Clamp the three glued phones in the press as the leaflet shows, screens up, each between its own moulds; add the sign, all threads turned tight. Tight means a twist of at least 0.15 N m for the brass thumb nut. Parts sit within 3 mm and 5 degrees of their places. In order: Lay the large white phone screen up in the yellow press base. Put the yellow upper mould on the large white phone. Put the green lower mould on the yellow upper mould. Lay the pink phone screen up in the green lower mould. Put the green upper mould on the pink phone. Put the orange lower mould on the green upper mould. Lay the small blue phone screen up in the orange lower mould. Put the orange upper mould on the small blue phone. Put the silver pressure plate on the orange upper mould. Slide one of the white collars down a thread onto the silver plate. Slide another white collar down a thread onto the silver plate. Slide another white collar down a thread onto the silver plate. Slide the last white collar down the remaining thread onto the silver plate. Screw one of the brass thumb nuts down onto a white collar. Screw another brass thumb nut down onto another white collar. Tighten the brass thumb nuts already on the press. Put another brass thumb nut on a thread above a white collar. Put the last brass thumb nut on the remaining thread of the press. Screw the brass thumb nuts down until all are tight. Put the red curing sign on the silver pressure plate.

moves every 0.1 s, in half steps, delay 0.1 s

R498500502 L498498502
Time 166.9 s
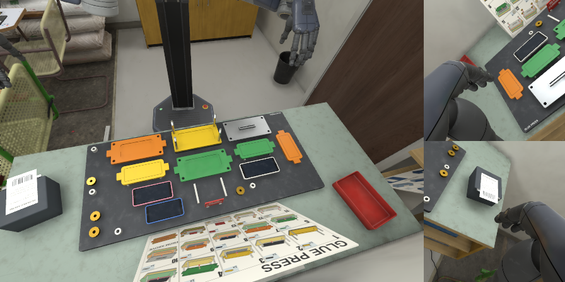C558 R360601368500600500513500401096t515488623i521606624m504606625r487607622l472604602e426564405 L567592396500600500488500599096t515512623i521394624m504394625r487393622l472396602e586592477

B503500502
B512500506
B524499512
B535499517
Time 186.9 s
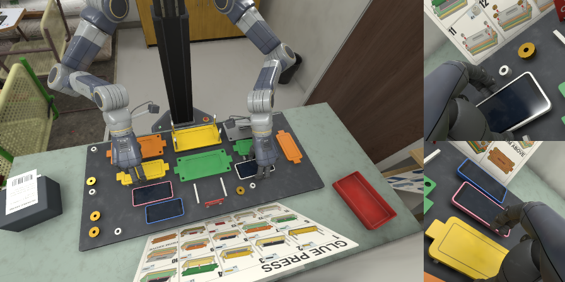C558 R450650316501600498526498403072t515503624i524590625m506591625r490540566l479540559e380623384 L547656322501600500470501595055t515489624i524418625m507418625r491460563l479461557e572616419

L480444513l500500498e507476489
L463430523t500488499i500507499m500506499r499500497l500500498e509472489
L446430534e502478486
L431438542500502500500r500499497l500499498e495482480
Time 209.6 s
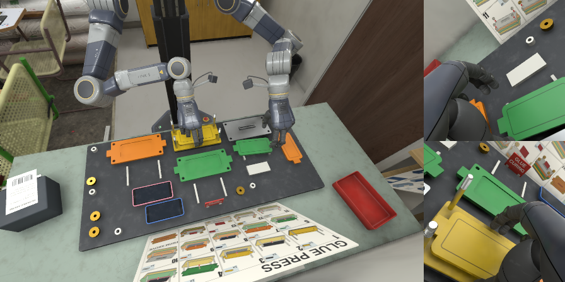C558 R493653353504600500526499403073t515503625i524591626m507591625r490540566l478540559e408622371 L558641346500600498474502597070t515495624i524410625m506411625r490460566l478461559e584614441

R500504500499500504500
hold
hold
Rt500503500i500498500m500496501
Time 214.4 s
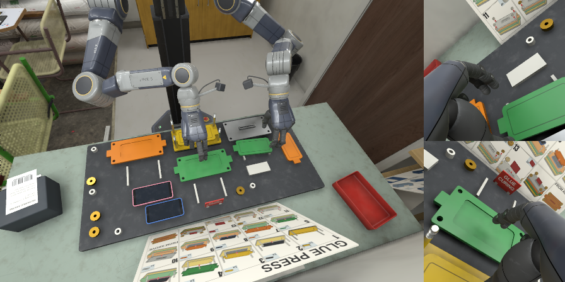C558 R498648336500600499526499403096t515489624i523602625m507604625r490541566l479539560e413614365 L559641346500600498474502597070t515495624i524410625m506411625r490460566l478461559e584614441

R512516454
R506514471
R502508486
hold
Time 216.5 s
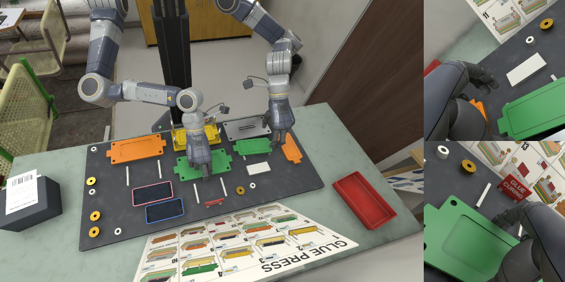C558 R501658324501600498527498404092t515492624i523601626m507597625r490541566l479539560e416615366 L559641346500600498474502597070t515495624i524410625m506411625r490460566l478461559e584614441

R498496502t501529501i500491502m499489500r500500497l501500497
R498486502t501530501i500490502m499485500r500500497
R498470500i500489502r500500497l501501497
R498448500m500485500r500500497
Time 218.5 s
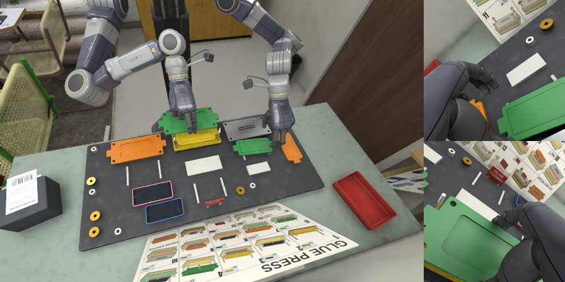C558 R488634355501600498526498403087t515496624i523598627m506597625r490543556l478542551e409612364 L558641346500600498474502597070t515495624i524410625m506411625r490460566l478461559e584614441

R522502495499500494500
R521504493499500494500
R517504494499500494500
R510506499
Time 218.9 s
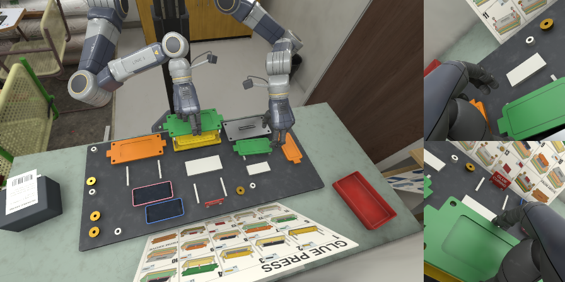C558 R492635353504600498526497403087t515496624i523598627m506597625r490543556l478542551e411613365 L559641346500600498474502597070t515495624i524410625m506411625r490460566l478461559e584614441

R502508502
R498510502
R496510501
hold
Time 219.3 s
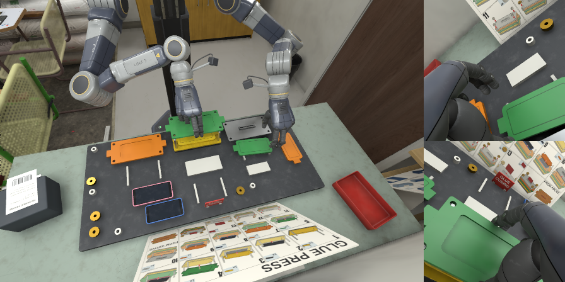C558 R493637353505600498526497403087t515496624i523598627m506597625r490543556l478542551e411614365 L558641346500600498474502597070t515495624i524410625m506411625r490460566l478461559e584614441

hold
hold
R498518502
R498538502
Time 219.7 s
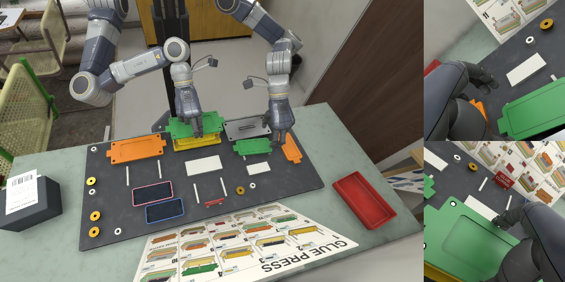C558 R493638353505600498526496403087t515496624i523598627m506597625r490543556l478542551e411615366 L558641346500600498474502597070t515495624i524410625m506411625r490460566l478461559e584614441

R498546502e488518512
R498544502498500498500e488516512
R498540502e490516514
R498532502
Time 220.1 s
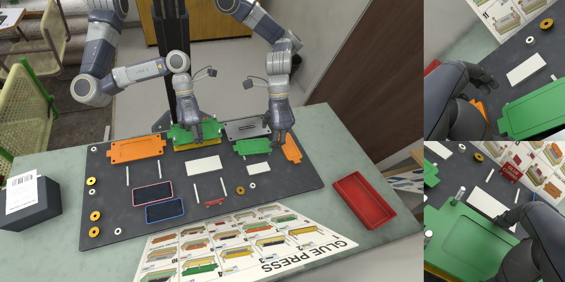C558 R493648353506600497526496403087t515496624i523598627m506597625r490543556l478542551e408619368 L558641346500600498474502597070t515495624i524410625m506411625r490460566l478461559e584614441

R498522502
R498512500
R498504500
hold
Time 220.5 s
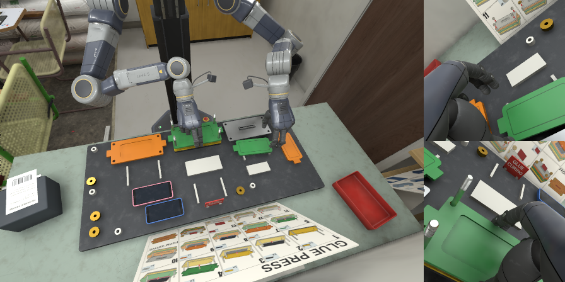C558 R493653353506600497526496403087t515496624i523598627m506597625r490543556l478542551e407621370 L558641346500600498474502597070t515495624i524410625m506411625r490460566l478461559e584614441

R498500502
hold
Rt500522501i499494501m500489500
Rt500507501i500498500m500496500
Rt500499500i500501500m500501500
Rt500498500i500502500m500502500
Rt500498500m500504500
hold
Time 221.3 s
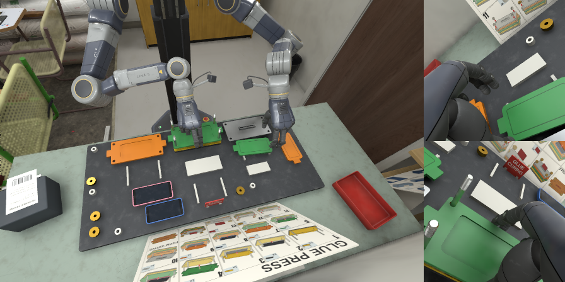C558 R493653353506600497526496403092t515492624i523600626m507600625r490543556l478542551e407621370 L558641346500600498474502597070t515495624i524410625m506411625r490460566l478461559e584614441

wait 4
Ri501502499
hold
hold
hold
Ri500503499
hold
Ri500504499
hold
hold
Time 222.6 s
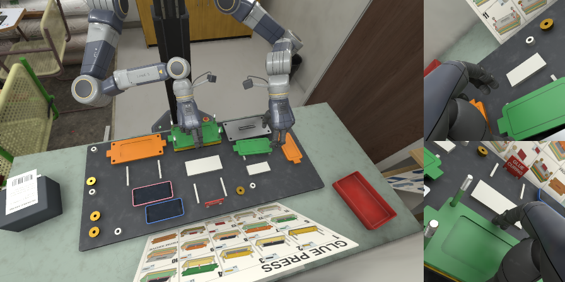C558 R493653353506600497526496403094t515492624i524601626m507602625r490543556l478542551e407621370 L558641346500600498474502597070t515495624i524410625m506411625r490460566l478461559e584614441

Rt500498500m500502500r500499502l500499502
Rr500499504
Rr501497505l501498505
Rr500499506l501497504
Ri500501500l501499505
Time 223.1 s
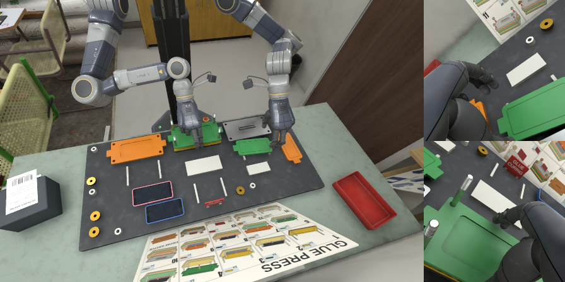C558 R493653353506600497526496403096t515490624i524603625m507603625r490541560l478541554e407621370 L558641346500600498474502597070t515495624i524410625m506411625r490460566l478461559e584614441

Rr500501503l500499504
Rr500500502l500500502
Rr500500502l500500501
R498494500t500506501i500498500m500496500
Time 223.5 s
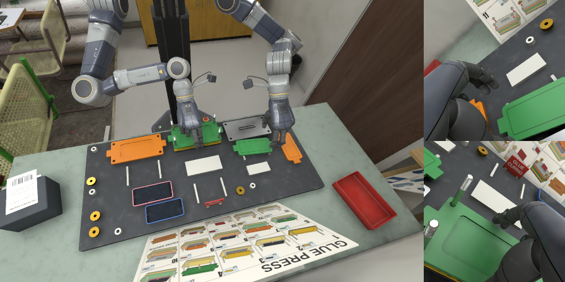C558 R493653353506600497526496403096t515490624i524602626m507603625r490540565l478539559e407621370 L558641346500600498474502597070t515495624i524410625m506411625r490460566l478461559e584614441

R498470500t500514501i500490500m500488500r500500501
R496444499t500513500m500488500
R488424486500500502500t500497500i500494499m500488500e507462475
R479418469i500493499m500495500e496452472
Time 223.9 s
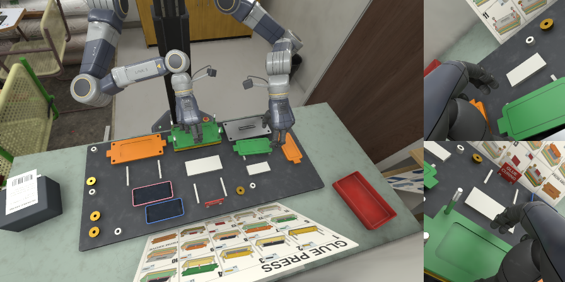C558 R493645352506600497526496403074t515503625i523592626m507592625r490540566l478539559e408619369 L558641346500600498474502597070t515495624i524410625m506411625r490460566l478461559e584614441

R468430448i500497500m500495500
R456450431500500502500i500497500
R448468420t500503501i500501500m500498500
R448482416500500502500t500512502i500496500m500496499r500500498l501500499
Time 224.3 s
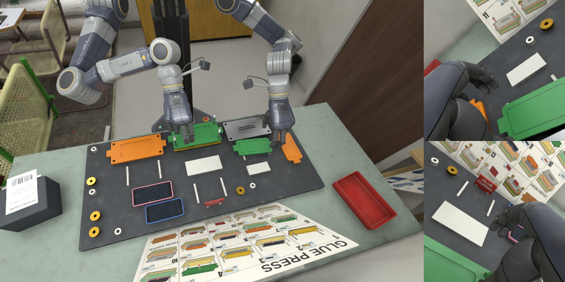C558 R485631339504600497526496403078t515493625i523588626m507586625r490540566l478539559e404611365 L558641346500600498474502597070t515495624i524410625m506411625r490460566l478461559e584614441

R448494414t500506500i500498500m499500500r500500501l501500500
R448502414t500506499m500501500r500500501e463492509
R448512416500500502500t500504498r500500501l500500501e469492508
R448522418i500501500e477496507
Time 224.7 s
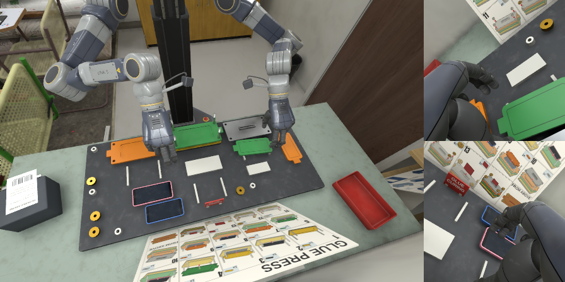C558 R474631320503600498526497403067t515503625i523585626m506585625r490540566l479539559e395609366 L558641346500600498474502597070t515495624i524410625m506411625r490460566l478461559e584614441

R451536422t500506501i500495500m500495500r500500499l500500499
R456546427498500500500t500503500i500500499m500500501r500499500l501500500
R464556442498500502500t500507500i500498500m500498500r500500499
R474562457t500500499i500502500m500503500r500500501l500500501
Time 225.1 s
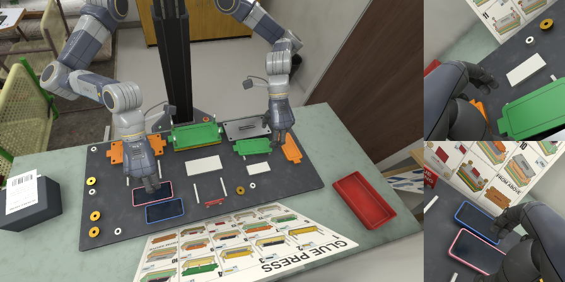C558 R464639302502600498526498403060t515509625i523584625m506584626r490540566l479539559e391609368 L558641346500600498474502597070t515495624i524410625m506411625r490460566l478461559e584614441

R485556476
R493542491m500502500e501512506
R498522500i500501500
hold
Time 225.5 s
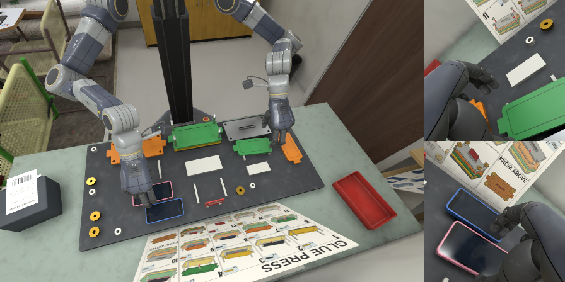C558 R461650297501600498526498404062t515508624i523585625m506585625r490540567l479539560e391613370 L558641346500600498474502597070t515495624i524410625m506411625r490460566l478461559e584614441

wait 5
R500498502
hold
hold
hold
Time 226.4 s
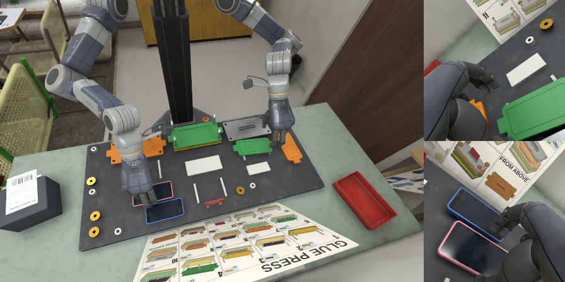C558 R461651297501600498526498404062t515508624i523585626m506585625r490540567l479539560e391614371 L558641346500600498474502597070t515495624i524410625m506411625r490460566l478461559e584614441

R499510504
R497520506
R497522508
R497514510
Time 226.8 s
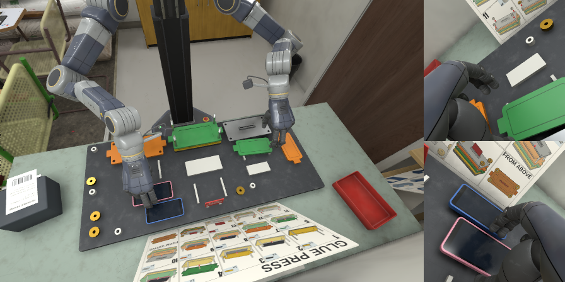C558 R461654298501600498526498403062t515508624i523585626m506585625r490540567l479539560e391615371 L558641346500600498474502597070t515495624i524410625m506411625r490460566l478461559e584614441

R496506513
R496502515
R499498506
R500494498
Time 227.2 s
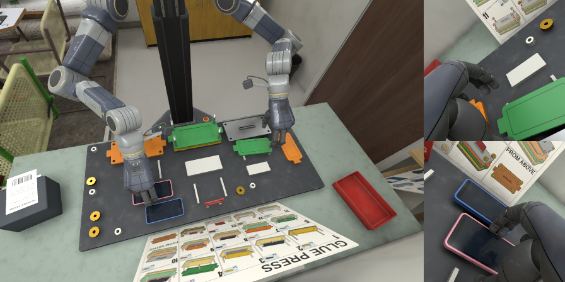C558 R461655300501600498526498404062t515508624i523585626m506586625r490540567l479539560e390617373 L558641346500600498474502597070t515495624i524410625m506411625r490460566l478461559e584614441

R499494496m500499500
hold
hold
hold
R500504502500498500500
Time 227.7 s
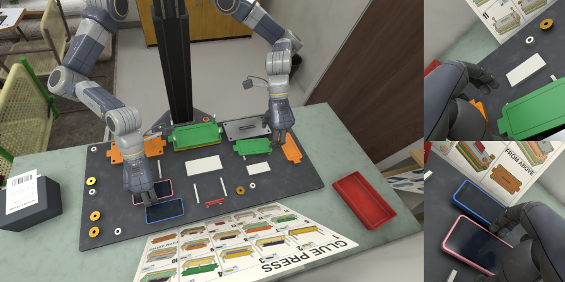C558 R461654300501600498526498403062t515508624i523585626m506585625r490540567l479539560e390616373 L558641346500600498474502597070t515495624i524410625m506411625r490460566l478461559e584614441

R500508502
R500504502
R500498502
hold
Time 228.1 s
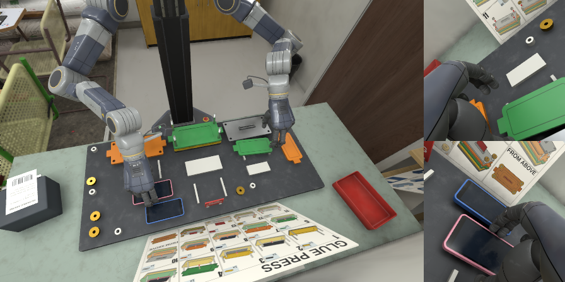C558 R461655300501600498527498404062t515508624i523585625m506585625r490540567l479539560e390617373 L558641346500600498474502597070t515495624i524410625m506411625r490460566l478461559e584614441

R498498502m500501500
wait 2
R500504498
R501510496
hold
R500502500
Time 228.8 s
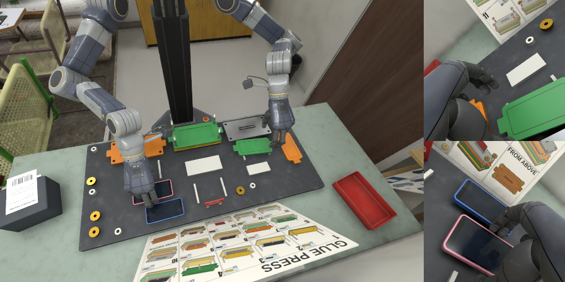C558 R461656299501600498527498404062t515508624i523586625m506586625r490540567l479539560e391617373 L558641346500600498474502597070t515495624i524410625m506411625r490460566l478461559e584614441

Rm500499500
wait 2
R500500502t500506500i500495500m500495500
hold
R498500502i500495500m500495500
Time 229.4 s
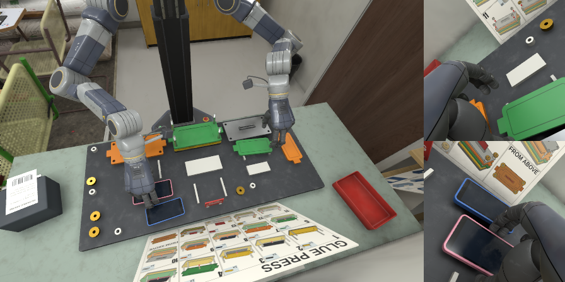C558 R461657299501600498527498404060t515509624i523584626m506584625r490540567l479539560e391617373 L558641346500600498474502597070t515495624i524410625m506411625r490460566l478461559e584614441

Rt500501500i500499500m500499500r500500499
Rt500506500i500498500m500498500l500500499
Rt500511499i500496499m500496499r500500497l501500497
Rt500513499i500495500m500495499r500500497
R500496502m500494499r500500497l501500497
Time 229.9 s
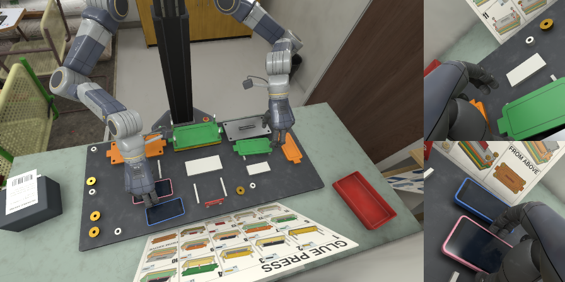C558 R461657299501600498527498404054t515513624i524582625m506582625r490540564l479539558e391617373 L558641346500600498474502597070t515495624i524410625m506411625r490460566l478461559e584614441

R500482502t501512499i499494500m500493499r500500497l501500497
R503462506r500500497
R514442524r500500497l500500498e498474486
R527428547
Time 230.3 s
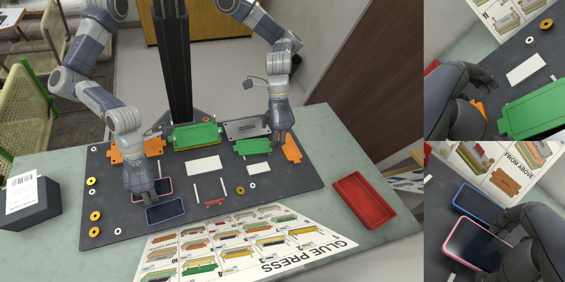C558 R462651300501600498527498404053t515513624i523581626m507581625r490540561l479539555e391616372 L558641346500600498474502597070t515495624i524410625m506411625r490460566l478461559e584614441

R537428565r500501497l500500498
R545438578
R548446584
R551454588502502502500r499501498l500501499e531480477
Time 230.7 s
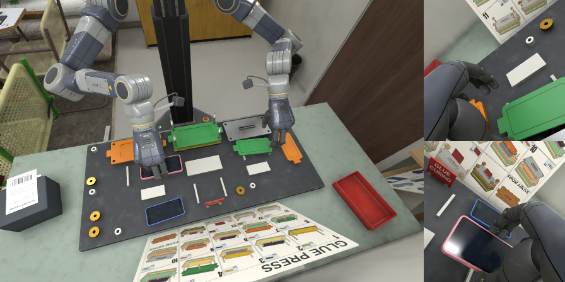C558 R470637314501600498527497404053t515513624i523581626m507581625r490541558l479539553e392612369 L558641346500600498474502597070t515495624i524410625m506411625r490460566l478461559e584614441

R553460590e539480474
R555468593e547486477
R556480595r500502499l500501499e556494482
R555492593500502500500e561498485
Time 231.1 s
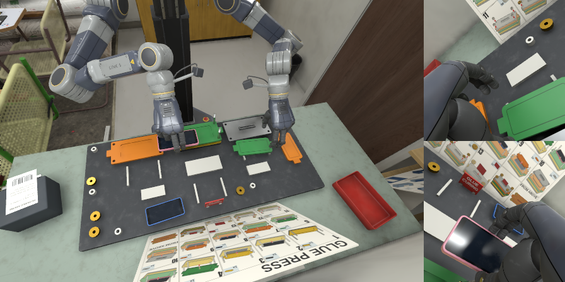C558 R482629334501600498526498403053t515513624i523581626m507581625r490541556l478540552e400608364 L558641346500600498474502597070t515495624i524410625m506411625r490460566l478461559e584614441

R550516586e558510494
R543542575e547522504
R527566547e522534513
R511578521e497538519
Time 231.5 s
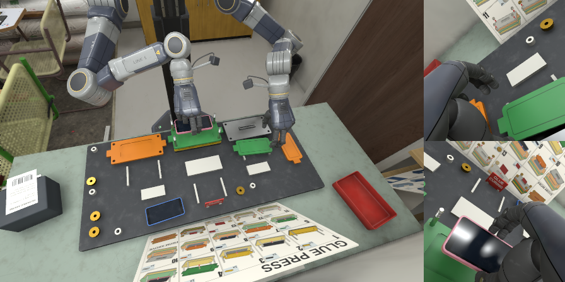C558 R493635352500600498525498403053t515513624i523581626m507581625r490543556l478541551e412610363 L559641346500600498474502597070t515495624i524410625m506411625r490460566l478461559e584614441

R501568506e486532518
R496548503e488522514
R496524503
hold
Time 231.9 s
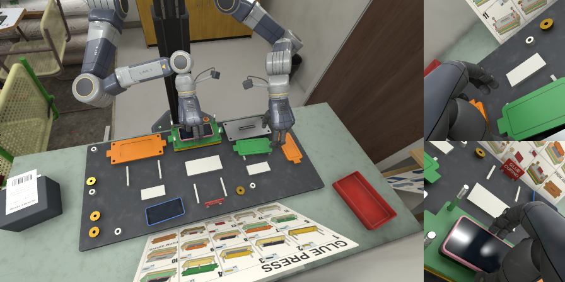C558 R493649353500600498525498403053t515513624i523581626m507581625r490543556l478541551e411617367 L558641346500600498474502597070t515495624i524410625m506411625r490460566l478461559e584614441

hold
hold
hold
R498498500
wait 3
R498500502494500503500
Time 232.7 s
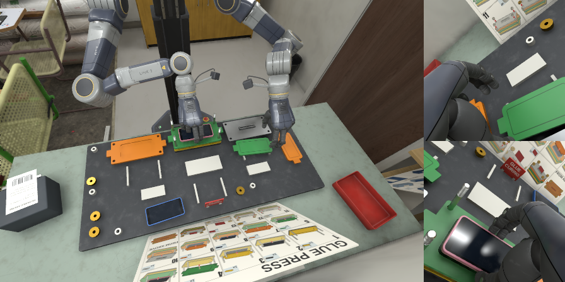C558 R493649353500600498525498403053t515513624i523581626m507581625r490543556l478541551e411617367 L558641346500600498474502597070t515495624i524410625m506411625r490460566l478461559e584614441

R498500502491500505500
R498500502491500505500
R500500502492500503500
R501500504494500503500
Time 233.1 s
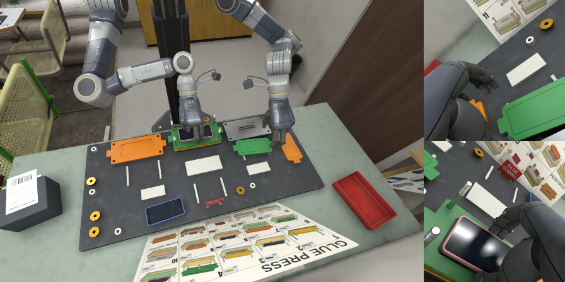C558 R493649353497600492525493404053t516513624i523581626m507581625r490543556l478541551e412617367 L559641346500600498474502597070t515495624i524410625m506411625r490460566l478461559e584614441

hold
R499500504
R499500504
R499500506
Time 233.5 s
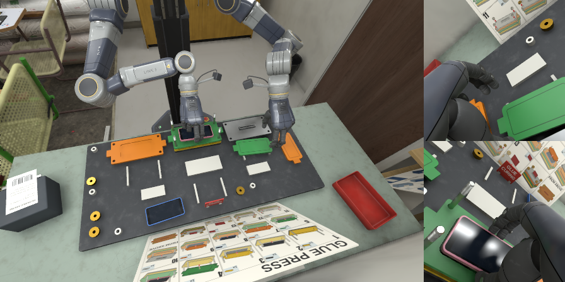C558 R493649353496599490525492404053t515513624i523581626m507581625r490543556l478541551e413617366 L558641346500600498474502597070t515495624i524410625m506411625r490460566l478461559e584614441

R501500506
R500502502504500499500
R500502500506500501500
R498502500506500501500
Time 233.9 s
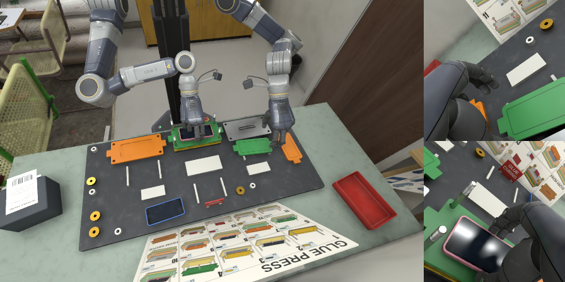C558 R494650353496600493525494403053t515513624i523581626m507581625r490543556l478541551e414617367 L558641346500600498474502597070t515495624i524410625m506411625r490460566l478461559e584614441

R498502500504500501500
R498500500502500500500
hold
hold
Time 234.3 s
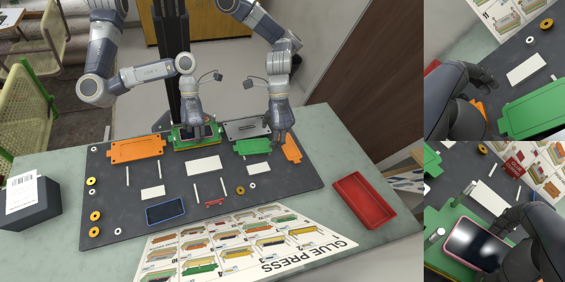C558 R494650353495600496525497403053t515513624i523581626m507581625r490543556l478541551e414617367 L559641346500600498474502597070t515495624i524410625m506411625r490460566l478461559e584614441

hold
Rt500509499i500496499m499495499l500501500
Rt500503500i500498500m500498500l500501500
Rt500499500i500501500m500501500l500499500
R498498502t500498500i500502500m500502500l500499500
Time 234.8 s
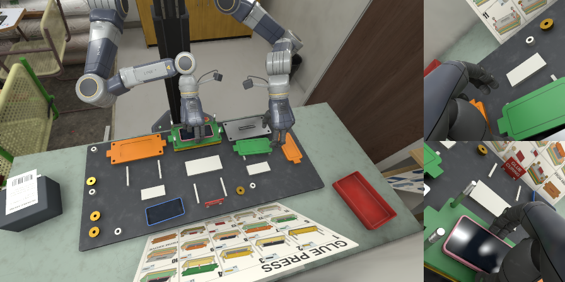C558 R494650353495600496525497403055t515512624i523582625m506582626r490543556l478542551e414617367 L559641346500600498474502597070t515495624i524410625m506411625r490460566l478461559e584614441

R498492502t500497500i500503500m500503500
R498486502t500496500i500504500m500504500
Rt500496500r500498504l501500503
Rr500499504l501499503
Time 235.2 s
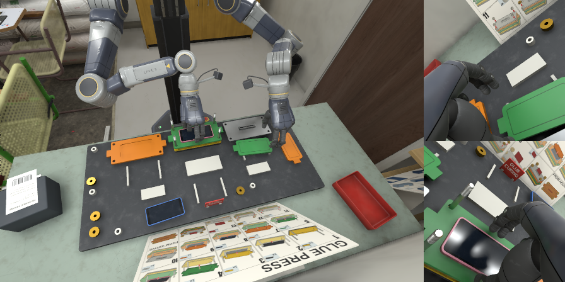C558 R494648353495600496525497403062t515509624i523586625m506586626r490543556l478541551e414617366 L558641346500600498474502597070t515495624i524410625m506411625r490460566l478461559e584614441

R498498500r500498507l501498506
Rr500500504l500500504
R496494501t500496500i500504500m500504500r500500503l500500503 Li500501500
R494472501t500488500i500512500m500512500r500500502l500500502 L492494499
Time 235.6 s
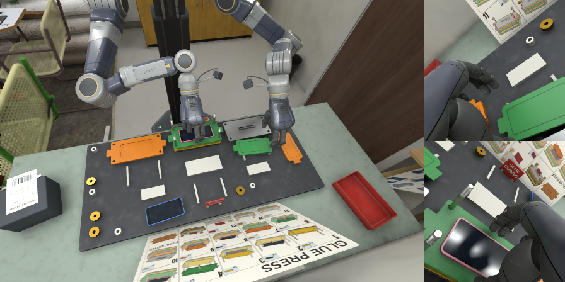C558 R494648353495600496525497403065t515507624i523587625m506587626r490541563l478540557e414616366 L558641346500600498474502597070t515495624i524410625m506411625r490460566l478461559e584614441

R486448498t500484500i500516500m500517500r500500502l501499502e496476486 L486496498500504500500
R461438493502500498500t500487499e472474490 L469520494500508500500
R436442487t500494499i500505499r500499501e445482498 L456546490500512498500
R415458482r500499501l500500501e423492511 L458548490500512498500
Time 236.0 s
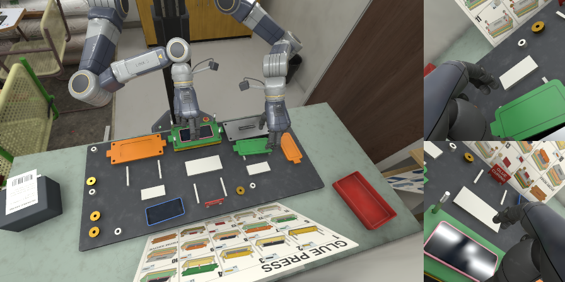C558 R488637352496600496525497403096t515490624i524603625m506604626r490541565l479539559e411613364 L554644345500600498479502598069t515495624i524411625m506411625r490460566l478461559e583615439

R404476479502500498500e407502525 L471536494500510500500
R402490477e401510540 L484518498
R402498477e402514552
R402506479500500498500e406516566
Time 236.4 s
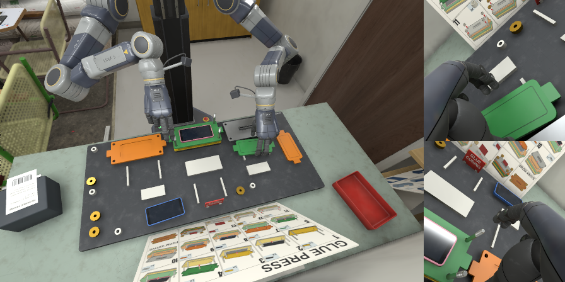C558 R467633347498600497525497403096t515490624i524604625m506604626r490540566l478539560e392613370 L549651343500600498484502599069t515495624i524411625m506411625r490460566l478461559e581618438

R402510479502500498500e412518575
R404514477e420518580
R406518477500500498500e433518586
R412522480e445516584
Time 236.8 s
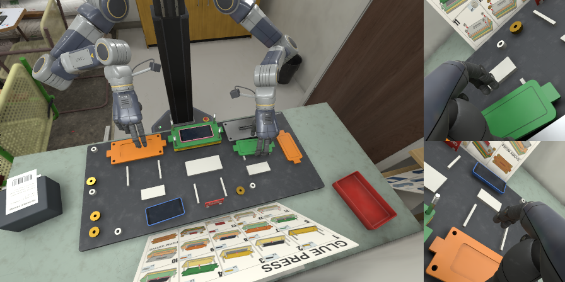C558 R446636341499600498526498403096t515490624i524604625m506605626r490540566l478539560e372616386 L549651343500600498484502599069t515495624i524411625m506411625r490460566l478461559e581618438

R421522483
R442520488502500500500 L500500502
R463518493
R481510497
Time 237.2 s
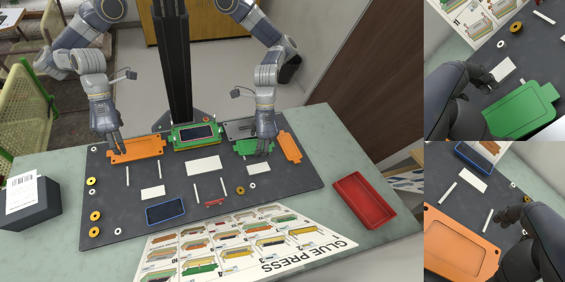C558 R431640338500600498526498403096t515490624i524604625m506605626r490540566l478539560e363620402 L549651343500600498484502599069t515495624i524411625m506411625r490460566l478461559e581618438

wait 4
R500500502
hold
R503500504
hold
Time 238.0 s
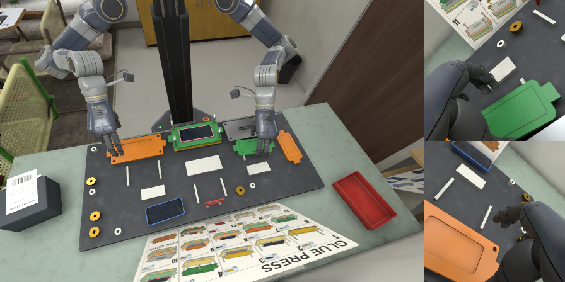C558 R430641337500600498526498403096t515490624i524604625m506605626r490540566l478539560e362620404 L549651343500600498484502599069t515495624i524411625m506411625r490460566l478461559e581618438

R500498502
hold
L498500500
L500510498
L501522496
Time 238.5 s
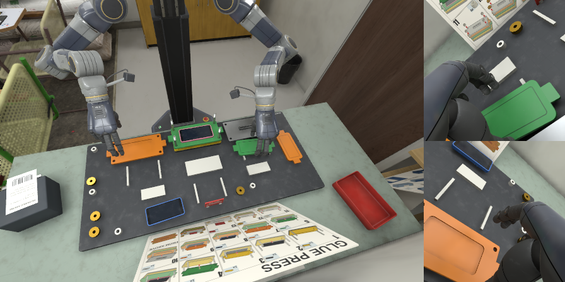C558 R430641337500600498526498403096t515490624i524604625m506605626r490540566l478539560e362620404 L549651343500600498484502599069t515495624i524411625m506411625r490460566l478461559e581618438

L501520494
L501512492
L503506490
L503500490
